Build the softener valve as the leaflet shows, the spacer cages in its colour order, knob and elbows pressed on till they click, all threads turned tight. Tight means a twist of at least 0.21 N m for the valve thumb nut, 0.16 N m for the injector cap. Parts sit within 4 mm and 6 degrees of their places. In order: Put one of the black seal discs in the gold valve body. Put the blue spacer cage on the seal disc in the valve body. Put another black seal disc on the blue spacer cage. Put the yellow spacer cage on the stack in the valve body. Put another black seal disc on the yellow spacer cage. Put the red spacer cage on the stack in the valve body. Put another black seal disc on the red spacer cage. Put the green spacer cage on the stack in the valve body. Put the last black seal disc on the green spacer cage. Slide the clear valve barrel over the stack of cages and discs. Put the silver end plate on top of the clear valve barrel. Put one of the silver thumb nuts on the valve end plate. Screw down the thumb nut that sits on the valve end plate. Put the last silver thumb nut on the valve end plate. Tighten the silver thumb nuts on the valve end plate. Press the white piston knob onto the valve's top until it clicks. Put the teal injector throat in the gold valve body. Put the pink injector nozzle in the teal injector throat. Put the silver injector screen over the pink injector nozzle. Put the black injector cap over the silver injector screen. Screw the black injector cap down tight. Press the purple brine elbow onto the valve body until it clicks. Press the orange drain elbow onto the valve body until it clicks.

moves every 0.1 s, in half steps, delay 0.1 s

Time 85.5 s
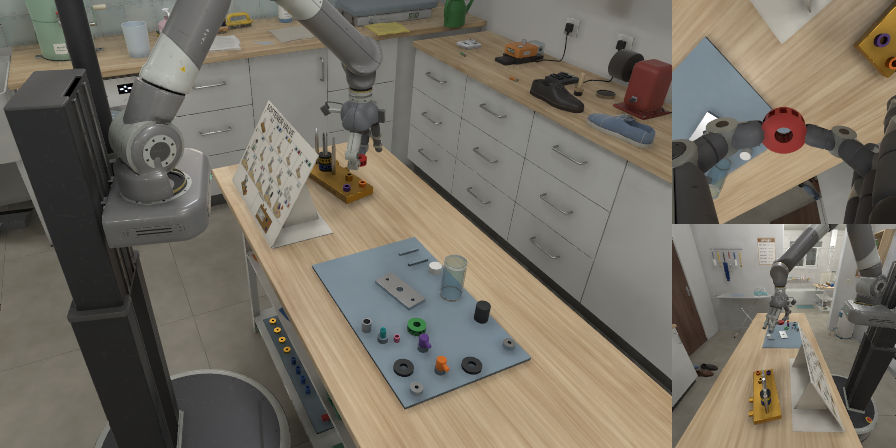C535 R511676581500600500536500593034t500470657i530608670m500527659r470602674e445547541

R464516619500528500500
R467518621500528500500e485538572
R469518621503528499500
R470518620503526499500
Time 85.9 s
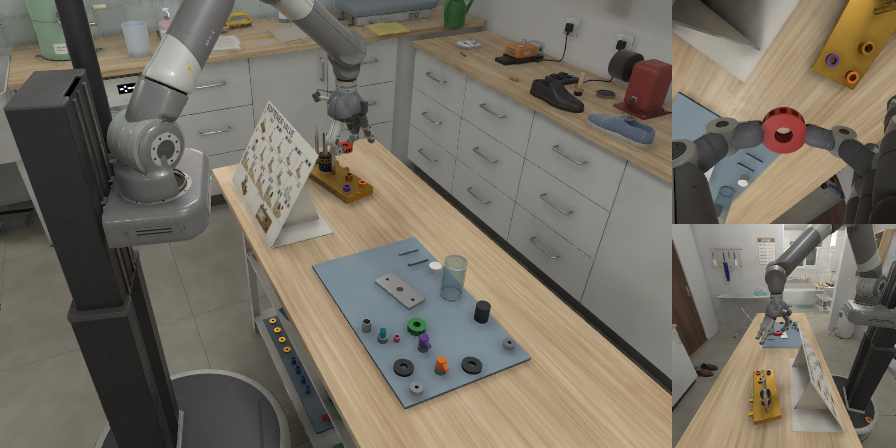C535 R503680608499600499557501582034t500470657i530608670m500527659r470602674e442555556

R470516620502524501500
R472518620502522501500
R471520622503522499500
R472522620501520498500
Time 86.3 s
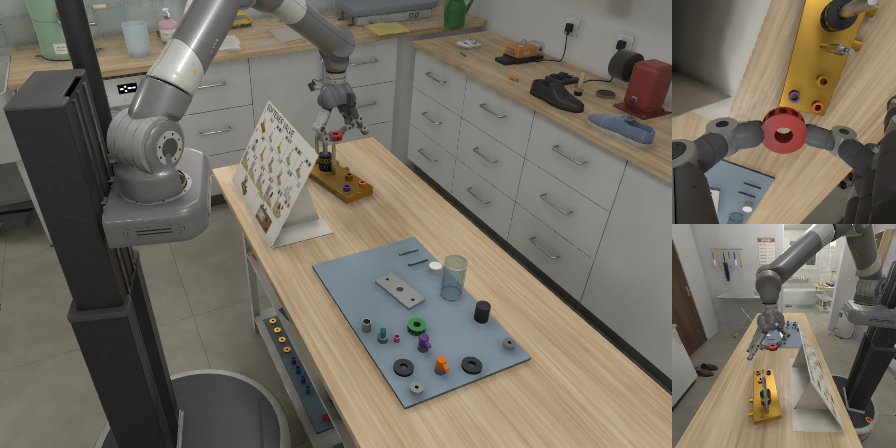C535 R496684635499600499571501570034t500470657i530608670m500527659r470602674e440568571

R473522617503516499500
R478524601503512499500
R482524575503510499500
R490518546
